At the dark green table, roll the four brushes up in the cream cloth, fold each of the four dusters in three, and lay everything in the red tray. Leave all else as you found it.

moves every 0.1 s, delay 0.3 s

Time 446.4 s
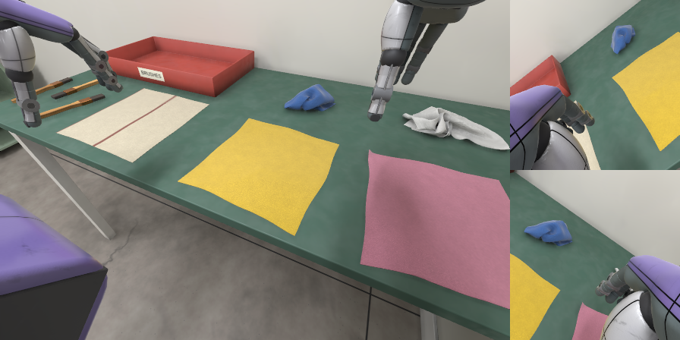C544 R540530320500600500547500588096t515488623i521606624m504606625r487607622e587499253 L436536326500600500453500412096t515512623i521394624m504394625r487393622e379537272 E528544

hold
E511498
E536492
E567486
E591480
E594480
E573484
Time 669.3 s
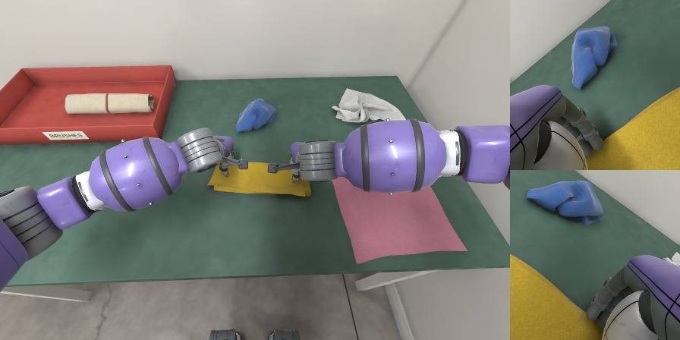C556 R527631338501600500509500600030t515524625i521569626m504569625r487570622e590551290 L480631343500600500490500400030t515476624i521431626m504431625r487430622e413575278 E500556

R500501500 L500501500
R500502500 L500502500
R500503500 L500503500
R500503500 L500504500
R500504500 L500504500
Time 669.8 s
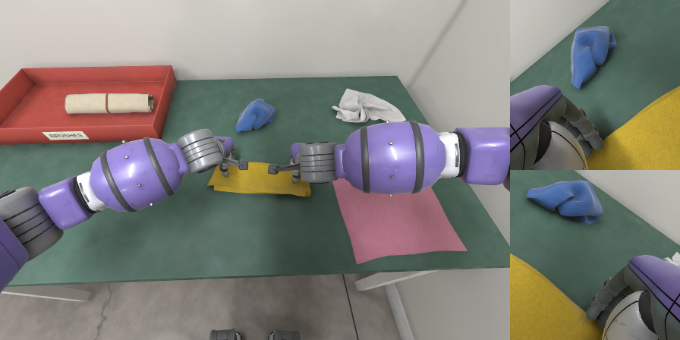C556 R527632338500600500509500600030t515524625i521569626m504569625r487570622e590552290 L480631343500600500490500400030t515476624i521431626m504431625r487430622e413576278 E500556

R500504500 L500504500
R500504500m500501500
L499504499
Li501499500
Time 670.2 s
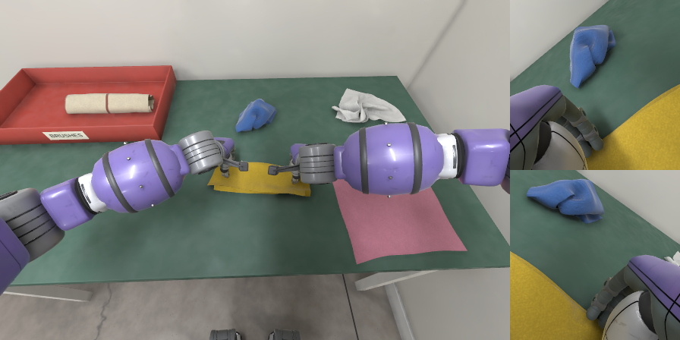C556 R527632338500600501509499600030t515524625i521569626m504569625r487570622e590552290 L480632343500600500490500401030t515476624i521431625m504431625r487430622e414576278 E500556

R500504499 Lt500499501
Ri500501500 Lm500499501
Rt501501500 L500504500
R500504500t501502500i500499500r500499500 Lt500498500m500500501r500501500
Rt501506500i500495500m500496501r500495500 Lt500493499i500504500m500505500r500505500
Rm500496500 Lm500505500
Ri500494500m500495500r500495500 L499504500i500505500m500505500r500505500
R500503499t500505500i500494500m500495500r500495500 Lt500496500i500505500m500505500r500505500
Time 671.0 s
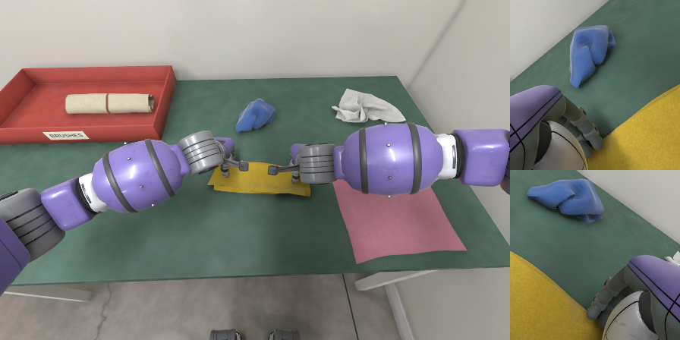C556 R527632338500600500509499600030t514525624i521569625m504569625r487569622e590552290 L480632344500600500490500401029t515475625i521431625m504431625r487431622e414576278 E500556

Rt500505500i500494500m500495500r500495500 Li500505500m500505500r500505500
R501503500t500506499i500493499m500495500r500495500 Lt500496500i500505500m500505500r500505500
Rt500507499i500493499m500495500r500495500 Lt501494500i500506500m500505500r500505500
Rt501507499i500493499m500495500r500495500 L499504499t501493500i500506500m500505500r500505500
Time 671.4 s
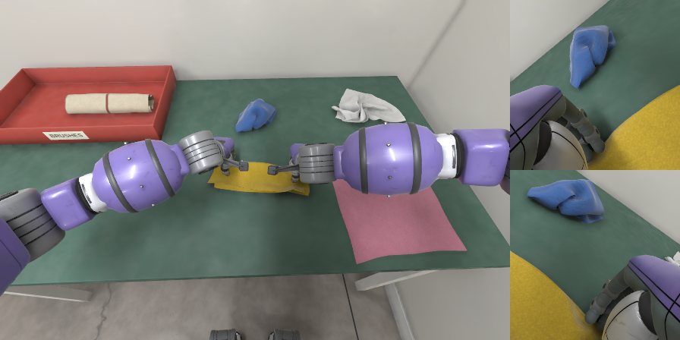C556 R527632338500600500509500600019t515529625i521563626m504563625r487562622e590552290 L480632344500600500490500401019t514470625i521436626m504437625r487438622e414576278 E500556

Ri500494500m500495500r500494500 Lt500493500i500507500m500506500r500506500
Rt500506500i500494500m500494500r500494500 L499504499t500498499i500507500m500506500r500506500
R500504499t500506500i500493500m500494500r500494500 Li500508499m500506499r500506500
Rt500502499i500492498m500498499r500494500 L499503500i499508498m500506499r500506500
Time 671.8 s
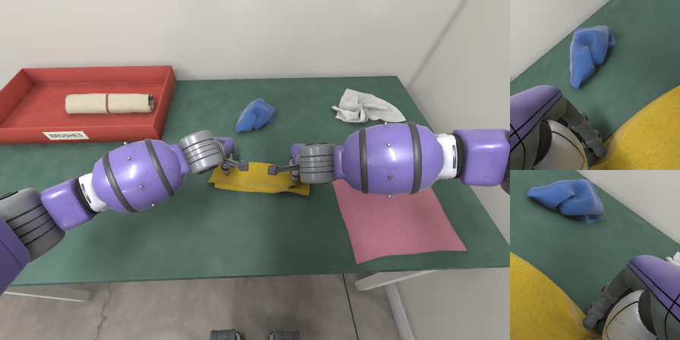C556 R527632338500600501509499600010t515532625i521557626m504558626r487557622e590552290 L480632343500600500490500401012t515469625i521441626m504442626r487443622e414576278 E500556

Rt501514496i499492497m501494497 L499503500i499507498m500506499
R501504499t503529489i498485494m501490496 L499503500t501496499i500502499m500501500
Rt505541480i498480490m501487494 Lt502480494i499509496m500503498
Rt506542478i498478488m501489494 L499504499t504466486i498517492m501507495
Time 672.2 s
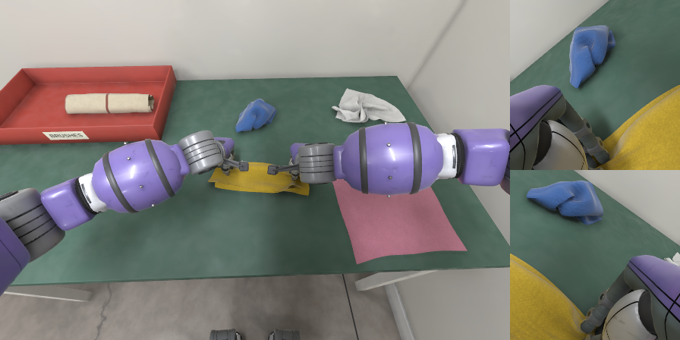C556 R527632338500600501509499600005t515533626i521551626m503556627r487549622e590552290 L480632343500600500490500401004t515468625i521449626m504449625r487451622e414576278 E500556

Rt506542478 Lt505460480i497522489m501510494
hold
L498504501t506461479i497523488m501511494
Rt505540478 Lt506460479m502512494
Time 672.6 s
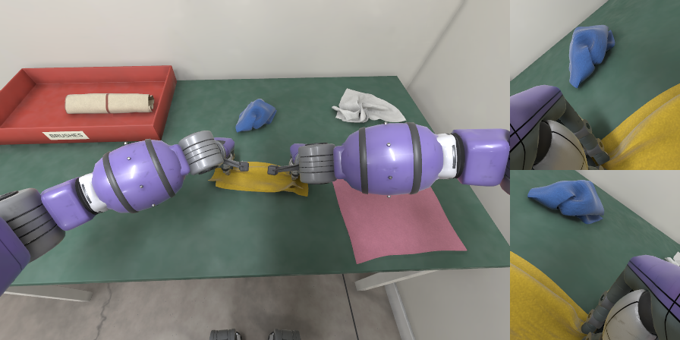C556 R527632338500600501509499600000t515536625i520551626m505551625r487547622e590552290 L480632343500600500490500401000t514466624i521451625m504450625r487453622e414576278 E500556

hold
R500504500
L498504500i497524487m503512494
Lt506459479
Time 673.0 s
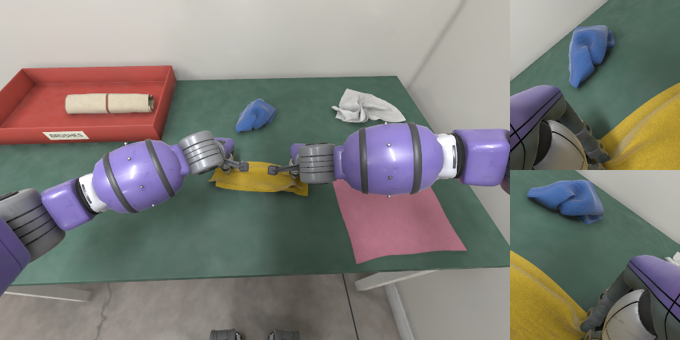C556 R527632338500600501509499600000t516537625i521551626m506551625r487547622e590552290 L480632343501600500490500401000t514465624i521451625m503450625r487453622e414576278 E500556

hold
hold
hold
hold
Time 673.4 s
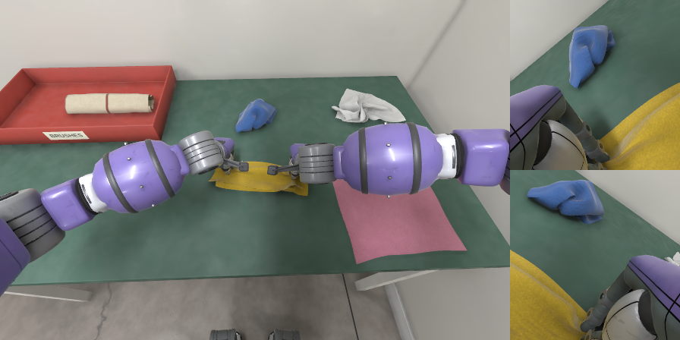C556 R527632338500600501509499600000t516537625i521551626m506551625r487547622e590552290 L480632343500600500490500401000t514465624i521451625m504451625r487453622e414576278 E500556

hold
hold
hold
R501503500
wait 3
R501500500 L498501500
R501497499 L498497500
R501492499 L499492499
R501488499 L499487499
R501486499 L499485498500500501500m501513493
R501486499 L499486499
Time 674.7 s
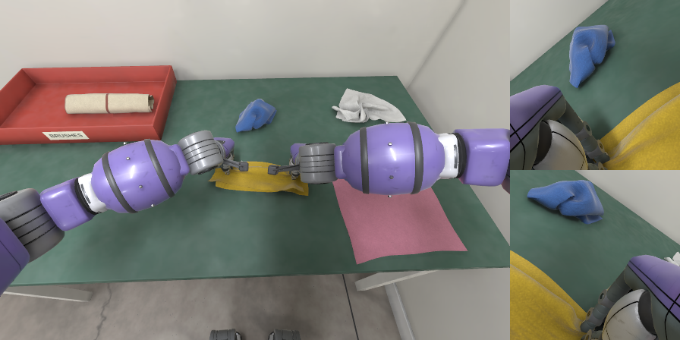C556 R527631338500600500509500600000t516537625i521551626m506551625r487547622e590552290 L480632343500600500490500401000t514465624i521451625m504450626r487453622e413576278 E500556

R501486499499500500500 L500486499
R501487499 L499487499
R501487500 L499487499500499500500
R500489499e502492502 L499489499
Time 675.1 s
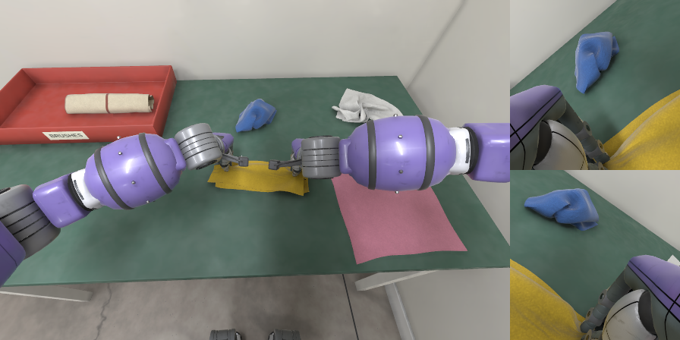C556 R527626337500600501509499600000t515537625i521551626m506551625r487547622e592549290 L480626342499600500490500400000t515465624i521451625m505450626r487453622e412574278 E500556

R501492499e501493502 L500492499
R501495500500501500500 L499495500
R501497500 L499496500
hold
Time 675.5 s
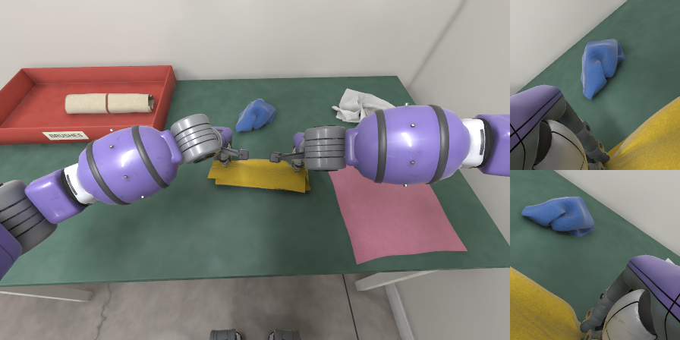C556 R527620337500600500509500600000t515537625i521551626m506551625r487547622e593546290 L480620342500600500491500400000t515465624i521451625m505450626r487453622e411573279 E500556

hold
hold
hold
R500494501500499500500 L500494500
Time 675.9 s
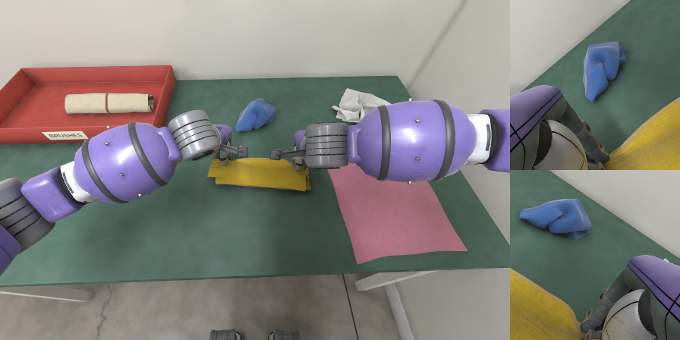C556 R528619337500600500510500599000t515537625i522551626m506551625r487547622e593545290 L480619341500600500491500400000t515465625i521451625m505450626r487453622e411572279 E500556

R499487501 L500487500
R498479502500498500500 L499479500500499500500e498490506
R498475503500497500500 L498475500500498500500
R497473505500497500500 L499472500501498500500
R497473505500498499500 L499473500501498500500
R496472505502497499500e500484503 L498472501502497500500
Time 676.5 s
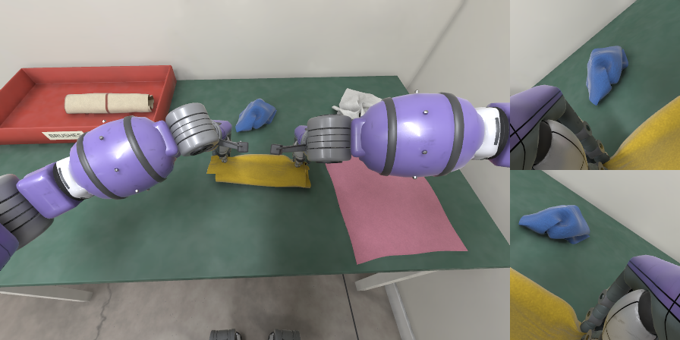C556 R527612337500600500508500600000t515537625i521551626m506551625r487547622e595541290 L479612342500600500492500400000t515465624i521451625m505450626r487453622e410569281 E500556

R495472506503496500500e501484502 L496473501502497500500
R496475507502497500500e501487501 L496476501502497500500
R496479506502497500500e500490501 L496479501502497500500
R497484505e499492501 L496484502502498500500
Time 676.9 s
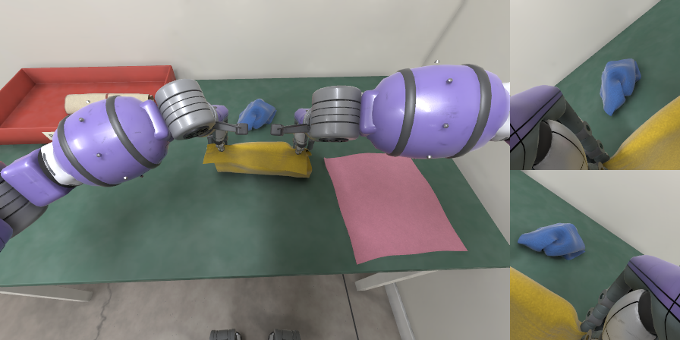C556 R526602339500600501505499600000t515537625i521551626m506551625r487547622e595537291 L479602342500600502495502400000t515465624i521451625m505450626r487453622e410567283 E500556

R497490504501499500500e500495501 L497490501
R498494503 L498494501
L499499500500499501500
hold
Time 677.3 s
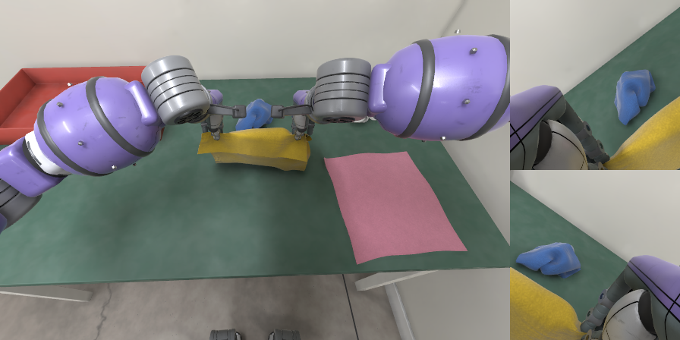C556 R524593342500600504500496600000t516537625i521551626m506551625r487547622e595532291 L477593343500600505499505400000t515465624i521451625m505450626r487453622e409563285 E500556

L501500500500500500500
hold
L500500500
hold
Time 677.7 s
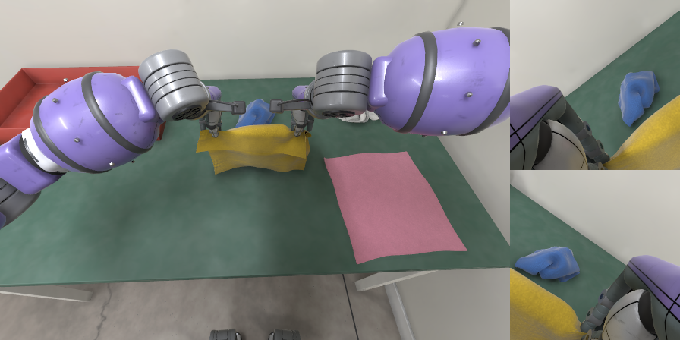C556 R524592343500600505500495600000t516537625i521551626m506551625r487547622e595532291 L477592343499600505500505400000t515465624i521451625m505450626r487453622e410563285 E500556

hold
hold
hold
hold
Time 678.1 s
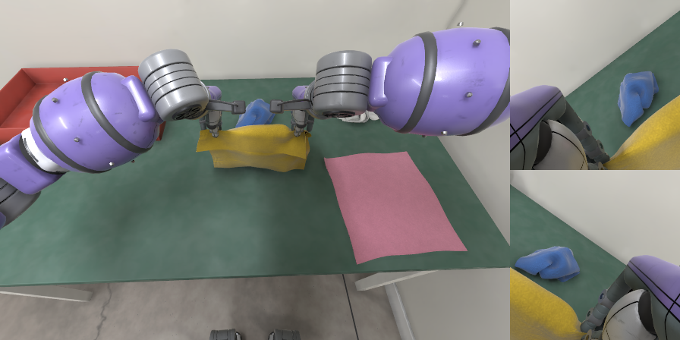C556 R524592343500600505500495600000t516537625i521551626m506551625r487547622e595532291 L477592343499600505500505400000t515465624i521451625m505450626r487453622e409563285 E500556

hold
hold
hold
hold
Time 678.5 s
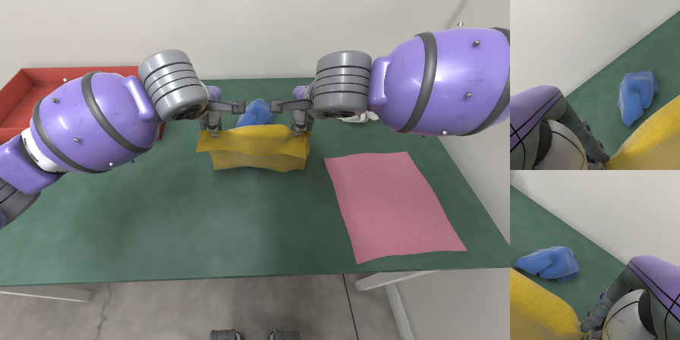C556 R524592343500600505500495600000t516537625i521551626m506551625r487547622e595532291 L477592343499600505500505400000t515465624i521451625m505450626r487453622e409563285 E500556

hold
hold
hold
R500494502501499500500 L500494502501500500500
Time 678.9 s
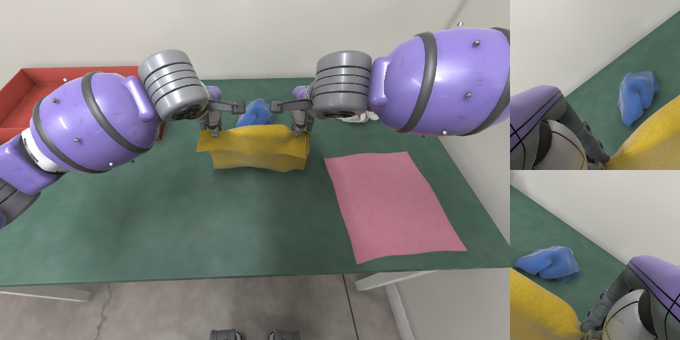C556 R524592343500600505500495600000t516537625i521551626m506551625r487547622e595532291 L477592343499600505500505400000t515465624i521451625m505450626r487453622e409563285 E500556

R500487504503499500500 L499487504503500500500
R500479507504500500500 L499479507504500500500
R500475509504500500500 L499475509504499500500
R499473512505499500500 L499473512505499499500
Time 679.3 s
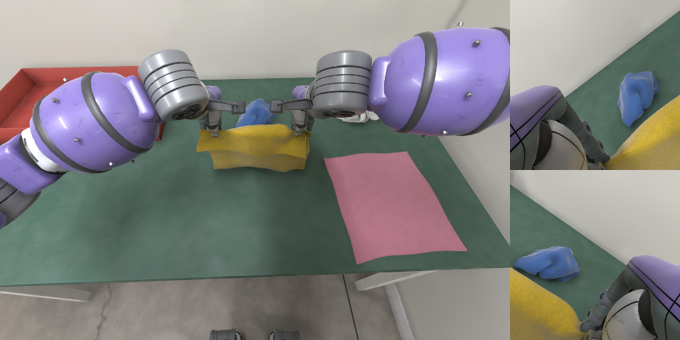C556 R524591343500600505500495600000t516537625i521551626m506551625r487547622e595531291 L477591343499600506500506400000t515465624i521451625m505450626r487453622e410563285 E500556

R499474514505499500500e499487501 L499474513505499500500e500487508
R499476515505499500500e499487501 L499476514505500500500
R499477516505499500500 L499477515504500500500
R500479517504500500500 L499479516504500500500
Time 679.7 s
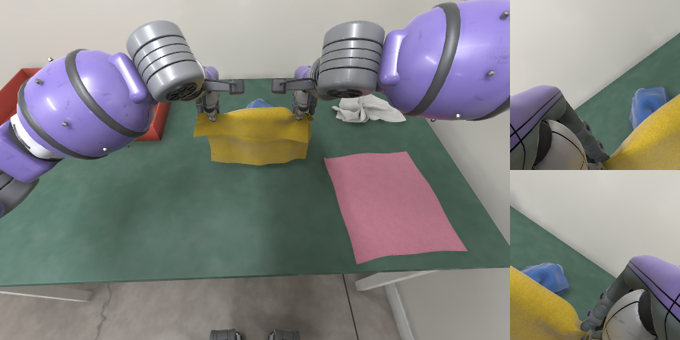C556 R524580348500599512499488599000t516537625i521551626m506551625r487547622e595527291 L476580348500599513501513401000t515465624i521451625m505450626r487453622e410558288 E500556

R500482516503500500500 L499482515504499500500
R500487513503500500500 L499487512
R499491509 L499491508502500500500
R499495504 L500495504
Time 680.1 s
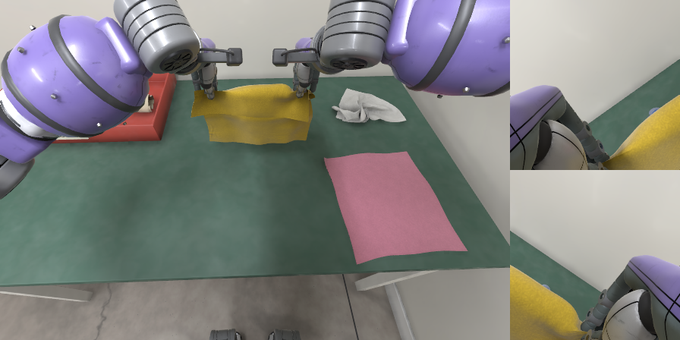C556 R523571355500598518498482598000t516537625i521551626m506551625r487547622e594523292 L476571354500598519501519402000t515465624i521451625m505450626r487453622e411554291 E500556

R500498501
L500500500
hold
hold
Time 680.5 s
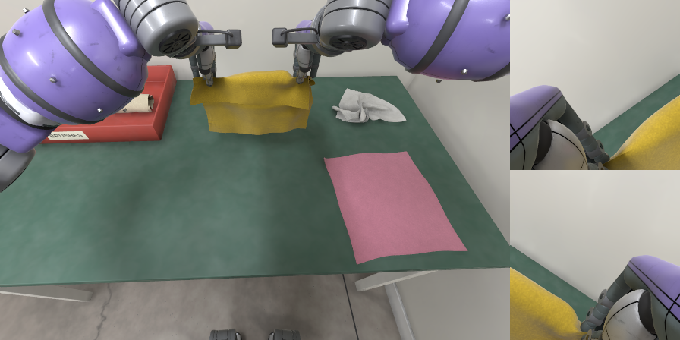C556 R523568358500598520498480598000t516537625i521551626m506551625r487547622e593522293 L476568357500598521501521402000t515465624i521451625m505450626r487453622e412553292 E500556

hold
hold
hold
B500501500
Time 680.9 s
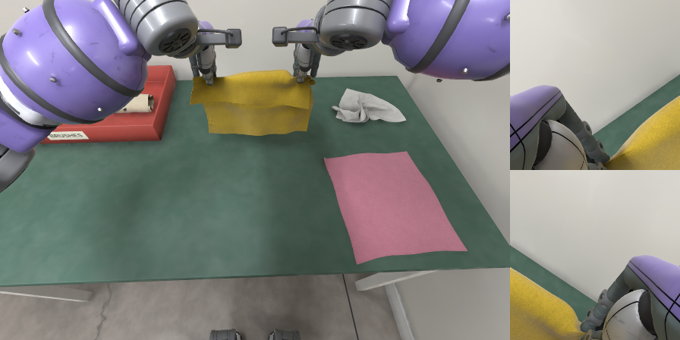C556 R523568358500598520498480598000t516537625i521551626m506551625r487547622e593522293 L476568357500598521501521402000t515465624i521451625m505450626r487453622e412553292 E500556

B501503500
B501507500
B502510500
B503513500
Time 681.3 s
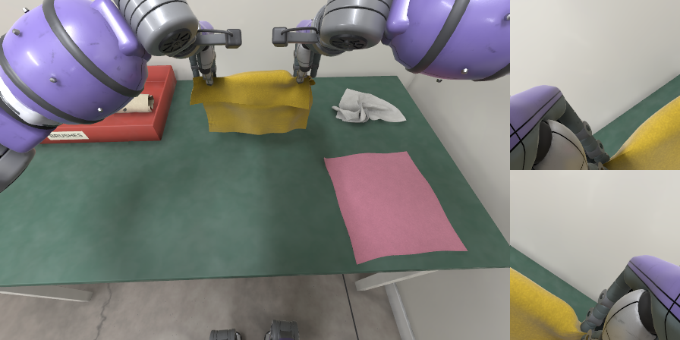C556 R523568358500598520498480598000t516537625i521551626m506551625r487547622e593522293 L476568357500598521501521402000t515465624i521451625m505450626r487453622e412553292 E500556

B503515501
B504518501
B504520501
B505523500
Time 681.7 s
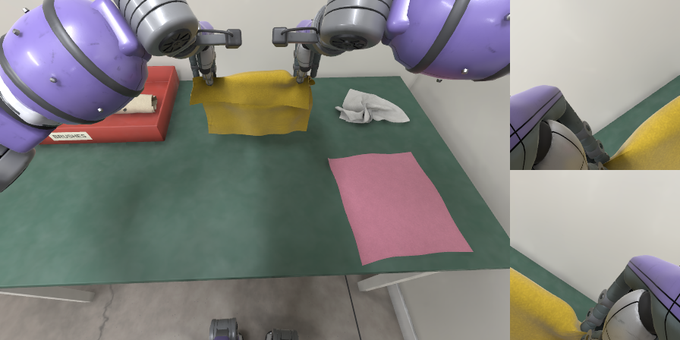C556 R523568358500598520498480598000t516537625i521551626m506551625r487547622e593522293 L476568357500598521501521402000t515465624i521451625m505450626r487453622e412553292 E500556

B505525500
B506528501
B506530501
B506532501
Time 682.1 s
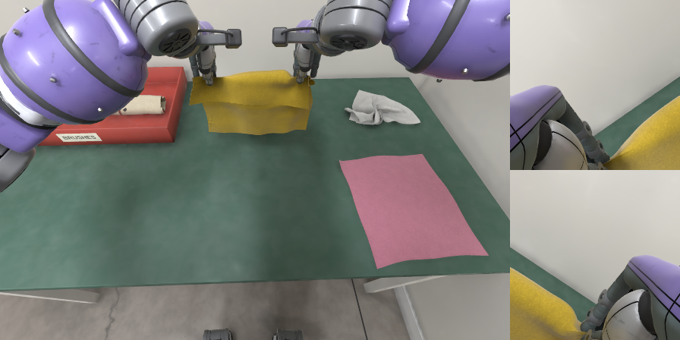C556 R523568358500598520498480598000t516537625i521551626m506551625r487547622e593522293 L476568357500598521501521402000t515465624i521451625m505450626r487453622e412553292 E500556

B507533501
B507535501
B507536501
B508538501
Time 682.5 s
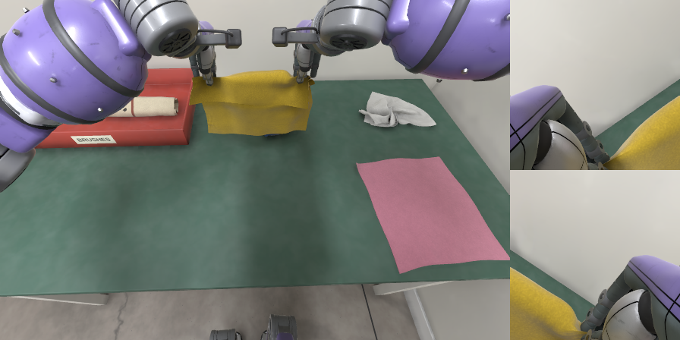C556 R523568358500598520498480598000t516537625i521551626m506551625r487547622e593522293 L476568357500598521501521402000t515465624i521451625m505450626r487453622e412553292 E500556

B508540501
B508540501
B508540501
B509541501
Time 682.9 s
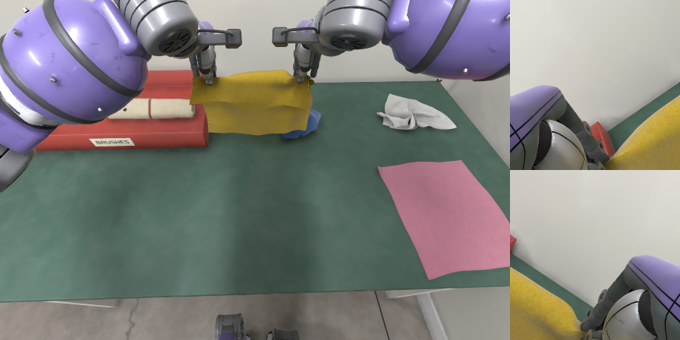C556 R523568358500598521498479598000t516537625i521551626m506551625r487547622e591522293 L476568357500598521501521402000t515465624i521451625m505450626r487453622e409553293 E500556

B509542501
B509541501
B508541501
B508541501
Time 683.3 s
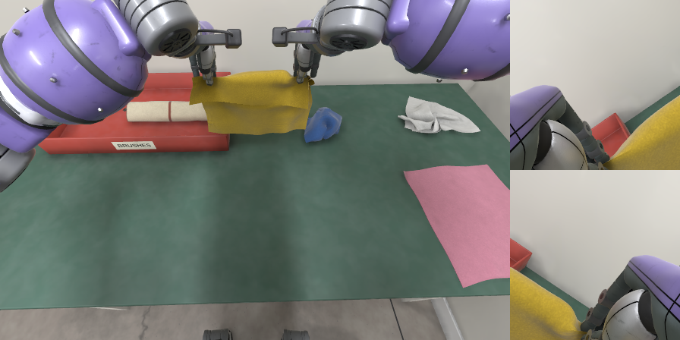C556 R523568358500598520498480598000t516537625i521551626m506551625r487547622e593522293 L476568357500598521501521402000t515465624i521451625m505450626r487453622e412553292 E500556

B508541501
B509541501
B508539501
B508538501
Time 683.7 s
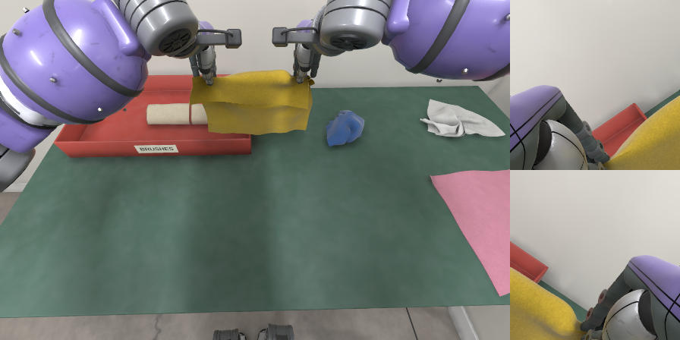C556 R523568358500598520498480598000t516537625i521551626m506551625r487547622e593522293 L476568357500598521501521402000t515465624i521451625m505450626r487453622e412553292 E500556

B507537501
B507536500
B507534500
B507531501
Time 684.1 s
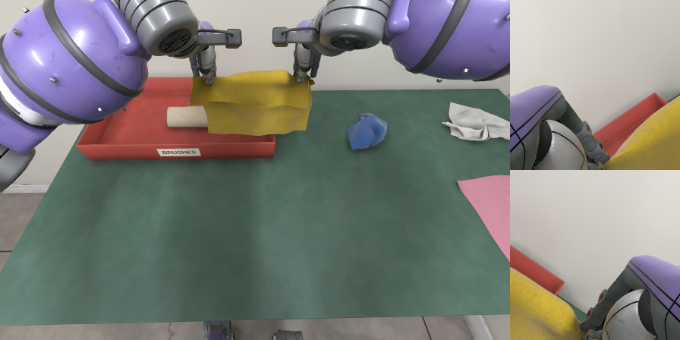C556 R523568358500598520498480598000t516537625i521551626m506551625r487547622e593522292 L476568357500598521501521402000t515465624i521451625m505450626r487453622e412553292 E500556

B506529501
B506528501
B505526501
B505524501
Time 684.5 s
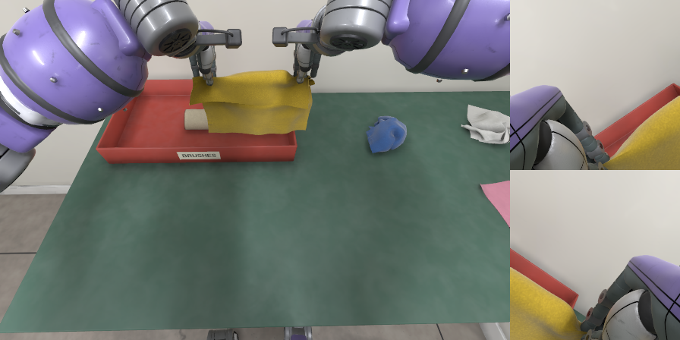C556 R523568358500598520498480598000t516537625i521551626m506551625r487547622e594522293 L476568357500598521501521402000t515465624i521451625m505450626r487453622e413553292 E500556

B504521500
B504518500
B503515500
B503513501
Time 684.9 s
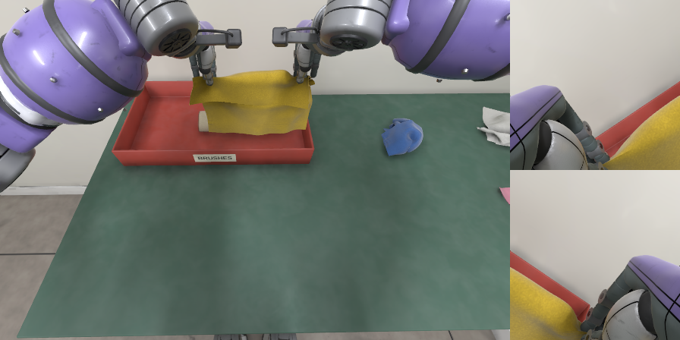C556 R523568358500598520498480598000t516537625i521551626m506551625r487547622e594522293 L476568357500598521501521402000t515465624i521451625m505450626r487453622e412553292 E500556

B502510500
B501507500
B501504500
hold
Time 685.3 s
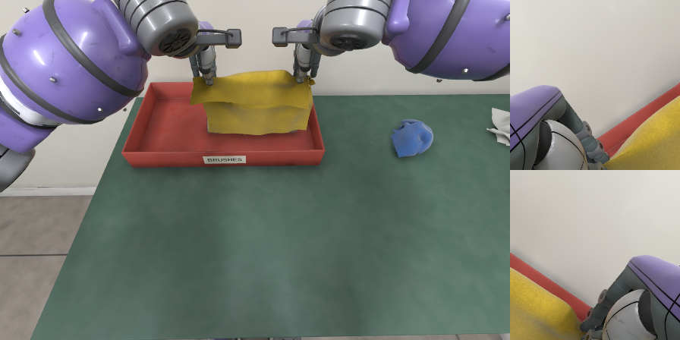C556 R523568358500598520498480598000t516537625i521551626m506551625r487547622e593522293 L476568357500598521501521402000t515465624i521451625m505450626r487453622e412553292 E500556

hold
hold
hold
R500500500
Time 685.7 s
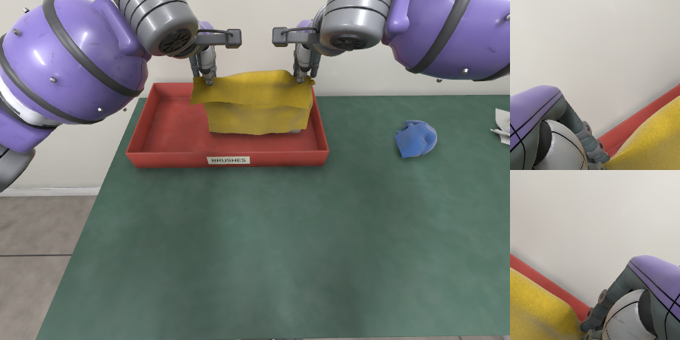C556 R523568358500598520498480598000t516537625i521551626m506551625r487547622e593522293 L476568357500598521501521402000t515465624i521451625m505450626r487453622e412553292 E500556

hold
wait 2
R500501503 L500501504
R500503507 L500503508
R500505511499501500500 L500505513499501500500
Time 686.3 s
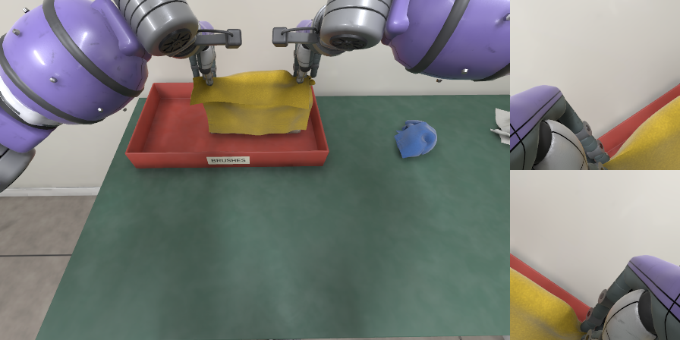C556 R523568358500598520498480598000t516537625i521551626m506551625r487547622e593522293 L476568357500598521501521402000t515465624i521451625m505450626r487453622e412553292 E500556

R500507514 L500506516
R500508514499501500500 L500507516499501500500
R501509514499501500500 L500509515499501500500
R501510513499501500500 L501511515499501500500
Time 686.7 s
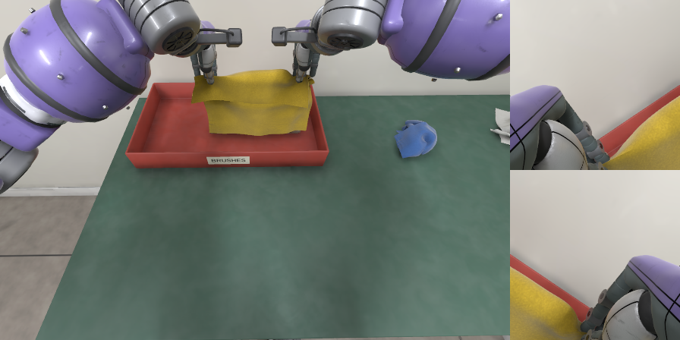C556 R523569360500598520499480598000t516537625i521551626m506551625r487547622e592523294 L476569360500598520501520402000t515465624i521451625m505450626r487453622e413553293 E500556

R500512512499501500500 L500512514499501500500
R500513511499501500500 L500513512499500500500
R501514510499501500500 L500515511498500500500
R501515509499500500500 L500516509
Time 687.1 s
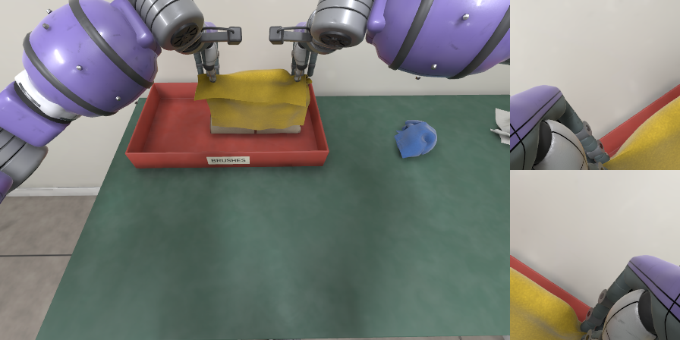C556 R523573367500598518500482598000t516537625i521551626m506551625r487547622e589526296 L476573367500598518499518402000t515465624i521451625m505450626r487453622e416554294 E500556

R500516508499500500500e495504503 L500516508499500500500
R500516507499500500500 L500516506499500500500
R500516505498500500500 L500516505499500500500
R500518502498500500500 L500517503498500500500
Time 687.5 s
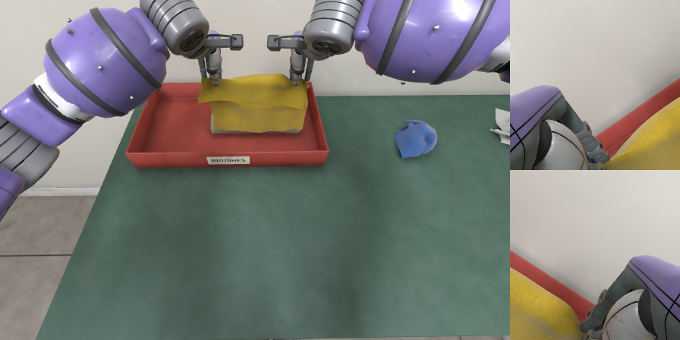C556 R523579371500599516501484599000t516537625i521551626m506551625r487547622e586528297 L476579371500599516499516401000t515465624i521451625m505450626r487453622e418556294 E500556

R500518500497500500500 L500518500497500500500
R500517498497500500500 L500517497497500500500e500503498
R500517495497500500500 L500517495497500500500e498502498
R500515492497500500500 L499515492497500500500e498504497
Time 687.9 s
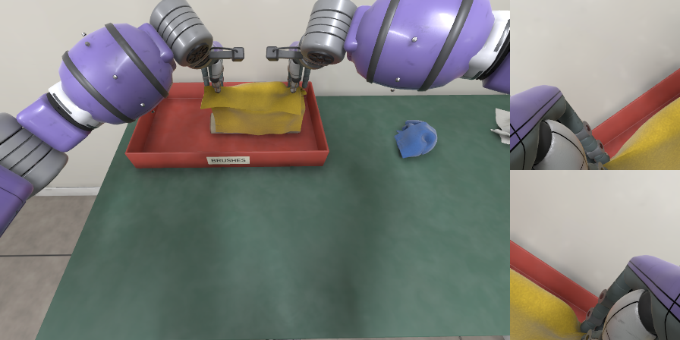C556 R523585372500599514501486599000t516537625i521551626m506551625r487547622e585530298 L476585373500599514499514401000t515465624i521451625m505450626r487453622e419558294 E500556

R501514490497499500500 L500514489497500500500
R501512488497499500500 L500512487497499500500
R501512487497500500500 L500512487497499500500
R500511488497500500500 L500512487497500500500
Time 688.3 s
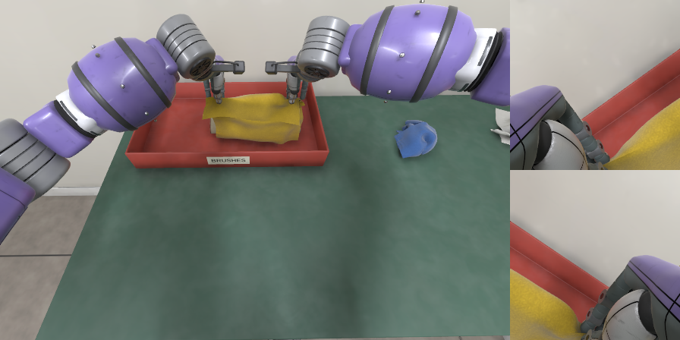C556 R523593370500600509501491600000t516537625i521551626m506551625r487547622e585534298 L476593370500600509499509400000t515465624i521451625m505450626r487453622e419560292 E500556

R500512488 L500512487497500500500
R500513488498499500500 L500512487
R500513488497499500500 L500512487498499500500
R500512488e502502498 L500513488497499500500
